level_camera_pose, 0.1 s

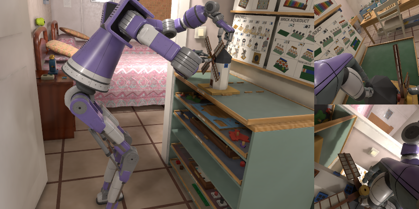R 293 234 1412, 96 -1 29, -28 -13 95, 31, tips 15 24 124, 24 70 126, 6 70 125, -10 41 66. L 382 163 1436, 0 100 0, -83 0 56, 4, tips 15 -31 124, 16 -57 126, 7 -45 62, -10 -43 56. Base. Camera 1235, 2 35 94, 100 -5 0
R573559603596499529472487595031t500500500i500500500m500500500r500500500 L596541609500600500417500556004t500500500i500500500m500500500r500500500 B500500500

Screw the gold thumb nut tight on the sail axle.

R574559603596499529471503596031r500500499 L595541609500600500417500556000t501489497i502512496m500501501
